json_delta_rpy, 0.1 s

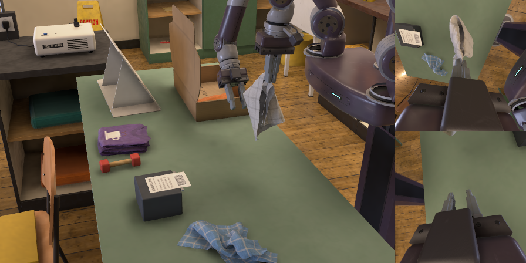R 358 -178 153, -1 67 -74, 100 1 -1, 30. L 350 49 335, 8 0 -100, -100 1 -8, 2. Base. Camera 847 1189 815, -22 -86 -47, -97 25 -1

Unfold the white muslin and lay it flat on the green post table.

{"right": {"position": {"x": -0.2, "y": 0.7, "z": 0.1}}, "left": {"position": {"x": 0.0, "y": 1.2, "z": -0.3}, "grip": 0.01}}
